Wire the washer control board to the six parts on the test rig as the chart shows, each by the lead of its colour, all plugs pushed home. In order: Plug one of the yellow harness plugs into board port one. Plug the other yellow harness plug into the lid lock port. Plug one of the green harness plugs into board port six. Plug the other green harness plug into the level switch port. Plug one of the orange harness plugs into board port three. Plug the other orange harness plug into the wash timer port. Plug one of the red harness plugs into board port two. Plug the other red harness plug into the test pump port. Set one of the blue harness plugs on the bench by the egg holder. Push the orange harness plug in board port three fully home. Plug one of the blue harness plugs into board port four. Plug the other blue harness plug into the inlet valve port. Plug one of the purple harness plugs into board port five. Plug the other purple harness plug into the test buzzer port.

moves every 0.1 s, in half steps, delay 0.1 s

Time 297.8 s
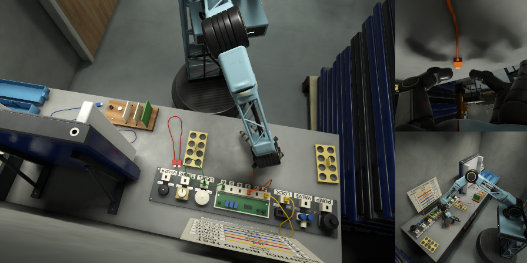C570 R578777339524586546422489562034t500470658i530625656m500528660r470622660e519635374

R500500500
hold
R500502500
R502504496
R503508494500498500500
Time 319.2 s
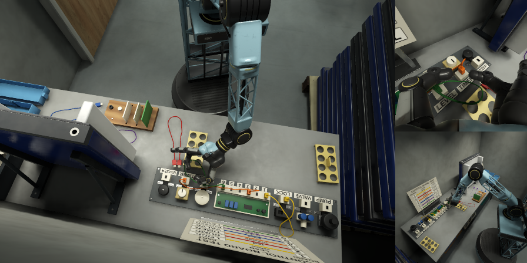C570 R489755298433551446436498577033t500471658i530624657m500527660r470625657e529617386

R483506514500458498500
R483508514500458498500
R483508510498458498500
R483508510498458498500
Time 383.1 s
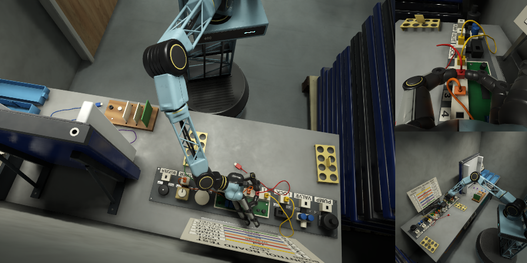C570 R562771280586548483482499402013t500480656i530626656m500517659r470626656e472662372

hold
R500512500
R500498500
R500496498
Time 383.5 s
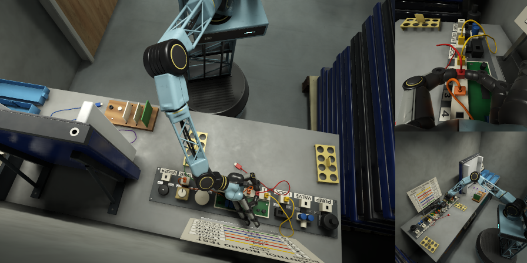C570 R562771280586549484482499402013t500480657i530626656m500516659r470626656e473662372

hold
R500498500
hold
hold
hold
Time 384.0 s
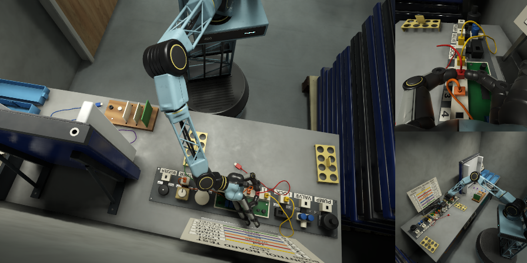C570 R562770279586548484482500402013t500480657i530626656m500516659r470626656e472662372

hold
R500496500
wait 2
Rt500509496m500484492
Rt500500499m500499500
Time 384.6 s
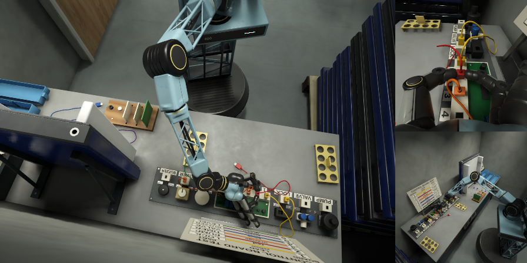C570 R562770279586548484482500402013t500480657i530626656m500516660r470626656e472662372

Rt500499500m500499500
Rm500500499
Rt500500499m500500499
Rt500499499m500500499
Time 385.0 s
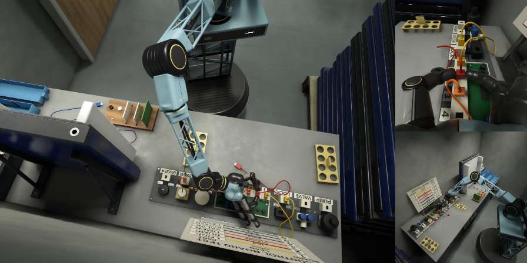C570 R562770279587548484482500402017t500478657i530626656m500519661r470626656e472662372

Rt500495500m500504499
Rt500491500i500499501m500510499r500500501
hold
Rt500496500m500505500r500499501
hold
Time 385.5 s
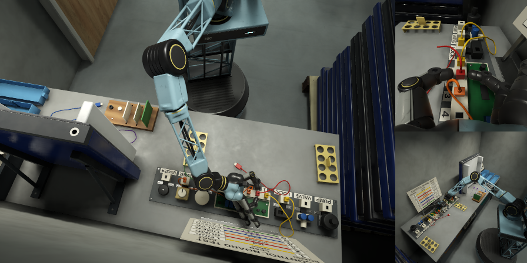C570 R562770279587547484482500402032t500471657i530625656m500526660r470626655e472662372

Rr500499501
Rt500501501
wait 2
R494498501t500503500m500497500
R484492502t500504499i500498502m500494498r500498502
R469482505t500501500i500500501m500499500r500500499
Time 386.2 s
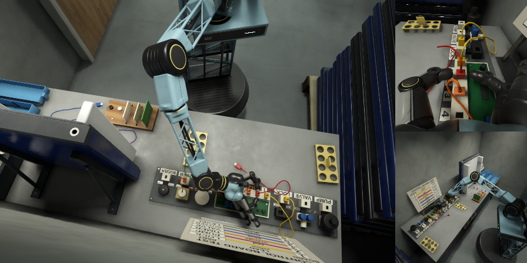C570 R562770280587548484482500402033t500471658i530625657m500527660r470625657e472662372

R459470508t500501499m500497499r500499500
R450452513500502500500t500506497i500496503m500490496r500497502
R448436519500506502500t500499500i500499500m500500501r500503497
R457422532501514506500t500499501i500503497m500503502r500503497e458408554
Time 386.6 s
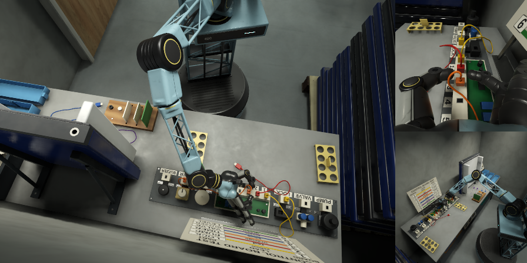C570 R554764281587547484481500402024t500474657i530623659m500521658r470619662e467657376

R467416545503522510500i500505496m500506503r500503497
R484418559505528515500t500499501r500503497
R496426566504532517500i500504496r500504497
R505434571506534519500i500502498
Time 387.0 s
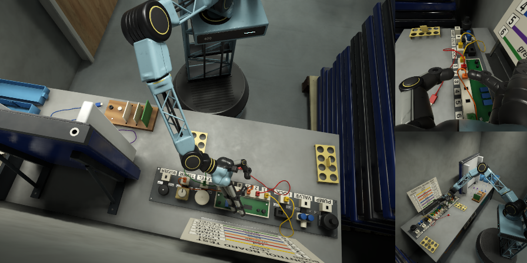C570 R547749289580553472467499405028t500473658i530623659m500524660r470616664e460636388

R507434575510540519500
R512432582514544521500r500505496
R512438580516546522500r500505496
R511444571518548522500t500501500
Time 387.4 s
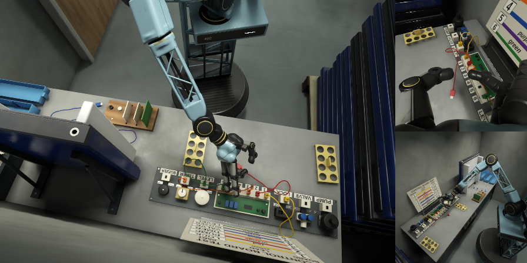C570 R548736304562564455442499418028t500473658i530625657m500524660r470621660e460613405

R508458557518548520500e580406562
R506468541518546518500r500502498e590422545
R505480529519542514500e576448526
R503488514521544514500e562466508
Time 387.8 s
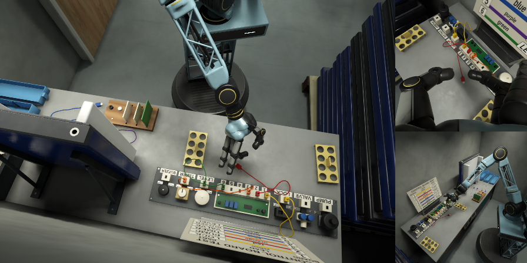C570 R548727316536577447419498442028t500473658i530625657m500524660r470623659e471595418

R503494508525550514500
R498500500529556513500
R499510494531558509500
R497528492531558507500r500503497e520542436
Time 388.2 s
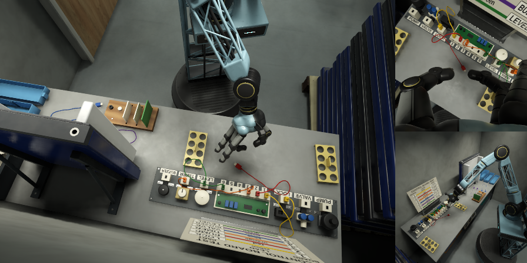C570 R547725318512587452404498472028t500474658i530625657m500524660r470623659e482591418

R497550488532558505500e518558419
R496572481532560501500
R494594477532560497500
R492612477531558495500
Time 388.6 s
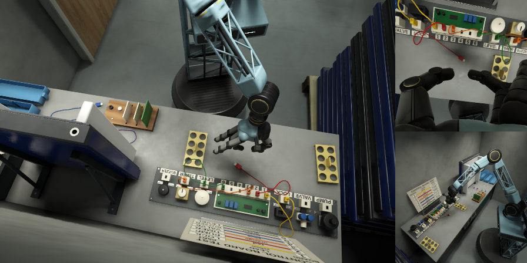C570 R546734318494596471401498512028t500474658i530625657m500524660r470622659e485601404

R490620481529556493500
R492616483525550492500
R491610485519540492500
R493596489513530493500
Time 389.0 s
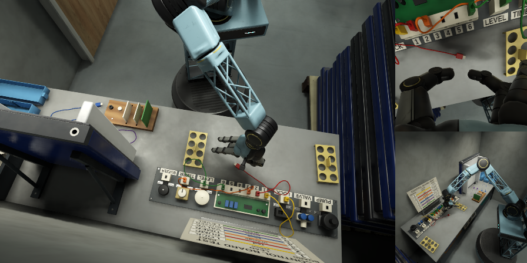C570 R544757314492600495413496549028t500474658i530625657m500524660r470622659e486620386

R497576494509520495500
R498552496504510496500
R500534498
R500518500
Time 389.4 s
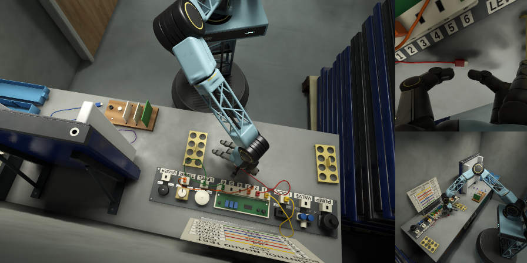C570 R543773313496600503421495561028t500474658i530625657m500524660r470622659e486634378

hold
R500502500
hold
hold
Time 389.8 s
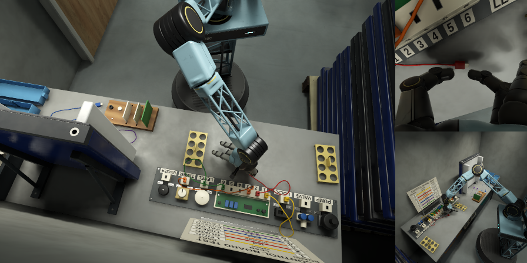C570 R543775313496600503421495562028t500474658i530625657m500524660r470622659e486635378

hold
R500504500
R500508498
R500512498
R500512498
R500512498
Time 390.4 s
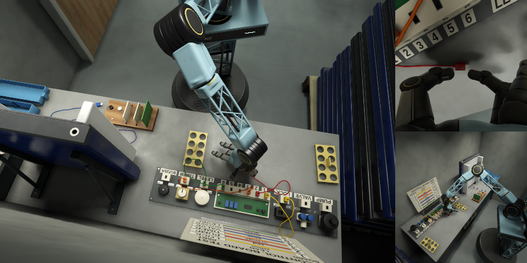C570 R543777312496600503421495561028t500474658i530625657m500524660r470622659e486636377

R498512496
R498512496
R500512498
R500512500
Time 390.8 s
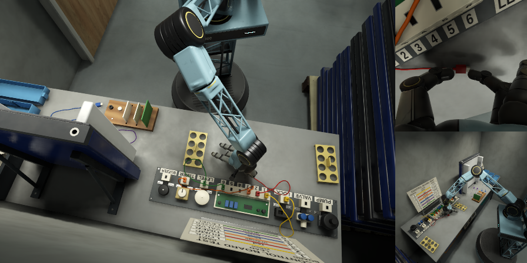C570 R543779312496600503421495561028t500474658i530625657m500524660r470622659e486638376

R500512502
R500512500
R500512500
R500512500
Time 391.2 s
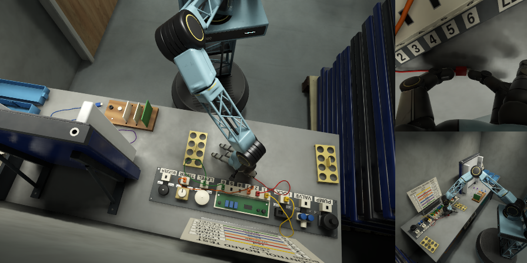C570 R543782312496600503421495561028t500474658i530625657m500524660r470622659e486640375

R500510500
R500498500
Rt500499501
hold
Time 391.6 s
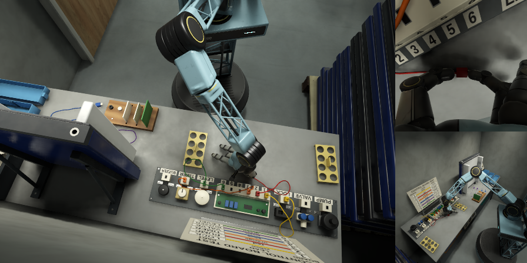C570 R543783311497600503421495561027t500474657i530625657m500524660r470622659e486641375

hold
R500500500
hold
hold
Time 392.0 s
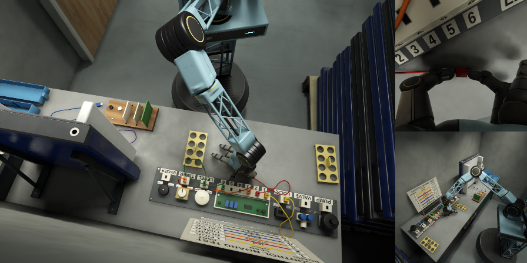C570 R543783311496600503421495561028t500474658i530625657m500525660r470622659e486640375

R500506502500498502500
R498508502
R500500500500500500500
hold
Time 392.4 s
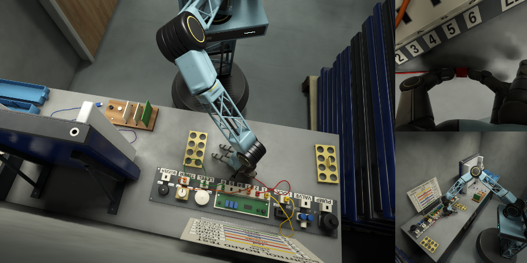C570 R543783311496600503421495561027t500474657i530625657m500525660r470622659e487640375

Rt500499501
hold
hold
hold
hold
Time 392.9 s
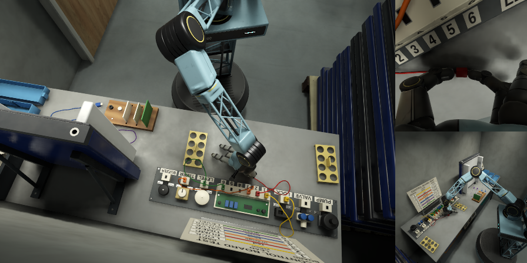C570 R543783311496600503421495561028t500473658i530625657m500525660r470622659e487640375

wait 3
Rt500503500m500497500r500502498
Rt500505500m500495500
Rm500495500
Rt500504500m500499500r500503497
Rm500501500
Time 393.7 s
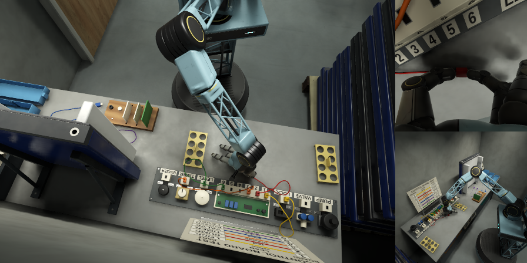C570 R543783311496600503421495561021t500477658i530625657m500521660r470621660e487640375

Rt500498500m500498499
Rt500499499i500495504m500494498r500501499
Ri500493506r500498502
Rt500501499i500493506m500495498r500496503
Rt500503499i500492506m500495498r500496503
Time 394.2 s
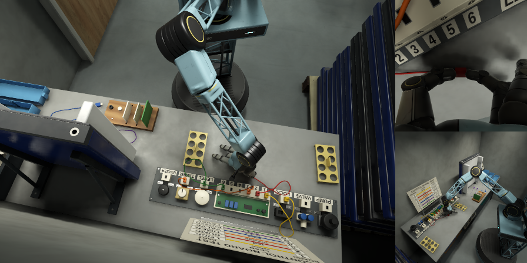C570 R543783311496600503421495561019t500477657i530620661m500519660r470619662e487640375

R500502500i500492506m500494498r500495504
Rt500504499i500492506r500492506
Ri500492505m500493497
Ri500492505
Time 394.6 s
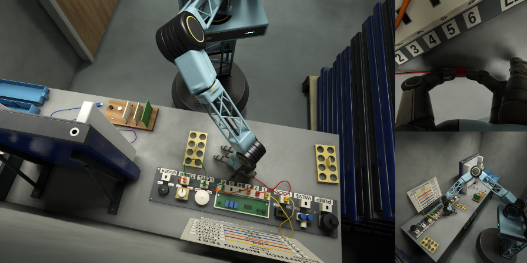C570 R543783311496600503421495561019t500477657i530611668m500519660r470612668e487640375

Ri500493504
Ri500493504
hold
Ri500495502r500499501
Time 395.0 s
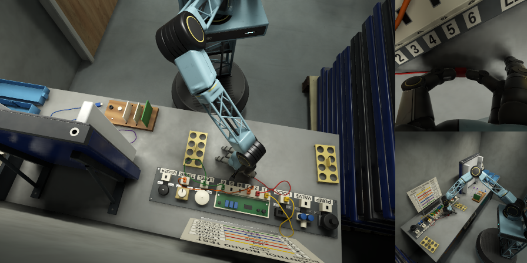C570 R543783311496600503421495561019t500477657i530602673m500519660r470609670e487640375

hold
R500502502i500497501
R503502506500504500500i500497501
R509502513500508500500
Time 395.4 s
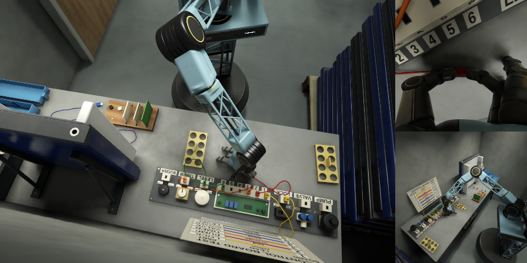C570 R543783312496600503421495561019t500477657i530597675m500519660r470607671e487640375

R520502526500516500500
R527500537502524500500
R532500543502530500500
R534500546500532502500
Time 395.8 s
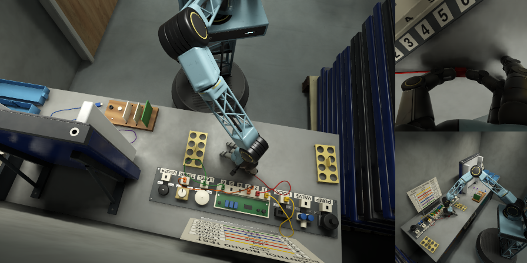C570 R547783317497600504430495571018t500477657i530595676m500519660r470606671e489638376

R536500546500532502500
R536500546500530500500
R530500539500526500500
R523500532502522500500
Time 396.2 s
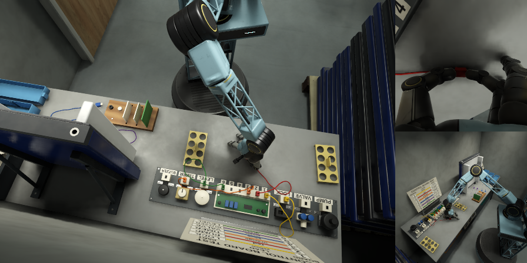C570 R554783326497600504447495585018t500477657i530595676m500519660r470606671e495632377

R516502522502514500500
R507502511500508500500
hold
hold
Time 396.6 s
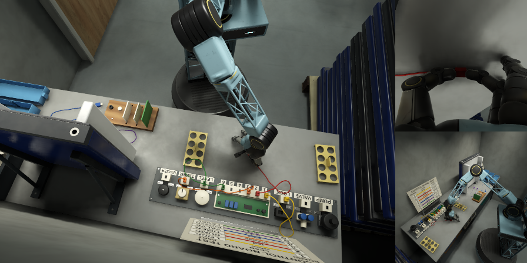C570 R557783329497600504455495589018t500477657i530595676m500519660r470606671e499630378

hold
Rt500503499m500495498
Rt500501500m500498500r500501500
Rt500499500m500501500
hold
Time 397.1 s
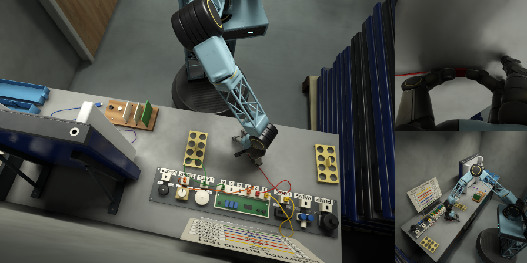C570 R557783330497600504455495589018t500477657i530595676m500519660r470606672e499630378

Rt500498500m500502500r500500501
Rt500498500r500500501
Rt500495501m500503500r500499501
Rt500492501i500510495m500507500r500506496
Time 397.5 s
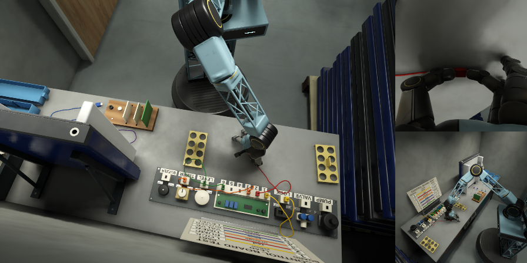C570 R557783330497600504455495589021t500476657i530595676m500521660r470605672e499630378

Rt500491502i500514493m500506500r500511492
Rt500492501i500520488r500513490
Ri500518488
Rt500499500i500514490m500501500
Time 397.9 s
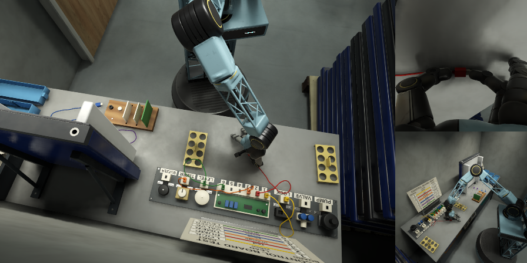C570 R557783330497600504455495589036t500468658i530612667m500527660r470614666e499630378

Rt500503500i500509493r500506495
hold
Rt500503500i500502498r500505496
Rr500505496
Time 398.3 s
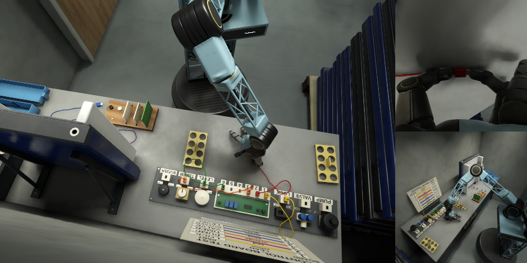C570 R557783330497600504455495589035t500469658i530624658m500527660r470617664e499630378

Rr500505496
Ri500502498r500505495
Ri500503497
Rr500504496
Rr500503497
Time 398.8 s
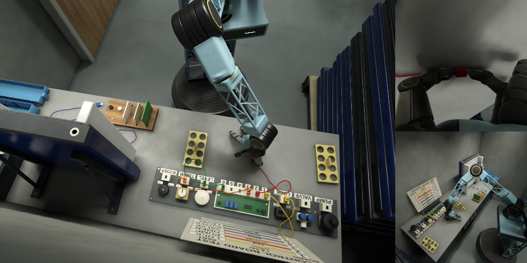C570 R557783330497600504455495589034t500470658i530622659m500527660r470620661e499630378

Rr500503497
R500502500
Rr500503497
Rr500503497
Rr500506494
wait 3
Rm500500501
hold
hold
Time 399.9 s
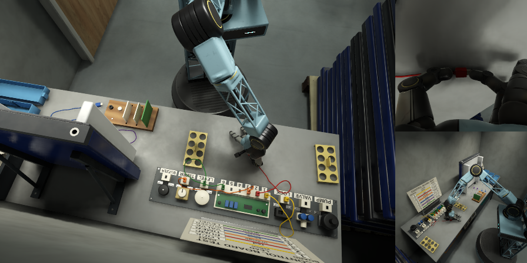C570 R557783329497600504455495589034t500470658i530622659m500527660r470619662e499630378

Rt500501500
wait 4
Rm500501500
hold
hold
hold
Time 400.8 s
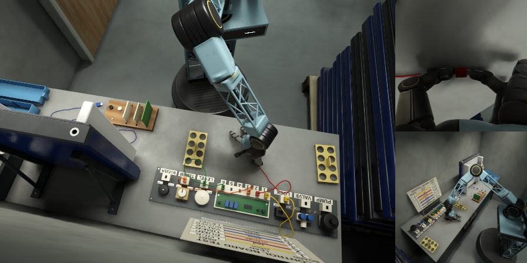C570 R557783329497600504455495589033t500471658i530622659m500527660r470619662e499630378

Rm500501501
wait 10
Rm500500501
hold
hold
hold
hold
Rt500499500
hold
hold
Rm500501500
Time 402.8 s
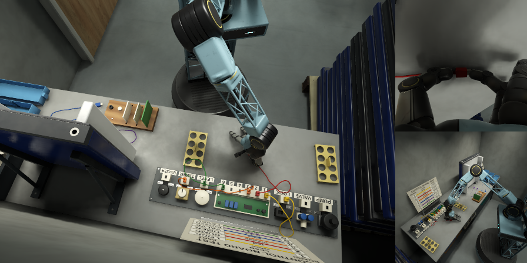C570 R557783330497600504455495589033t500471658i530622659m500527660r470619662e499630378

hold
hold
R500490500
R500476500500498500500
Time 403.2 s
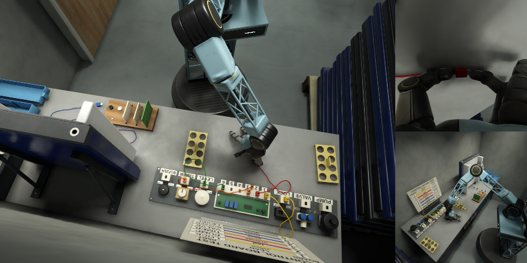C570 R557783330497600504455495589034t500470658i530622659m500527660r470619662e499630378

R500462500502494500500
R500456500504486502500
R502454498506476503500m500499500
R504456498510464505500
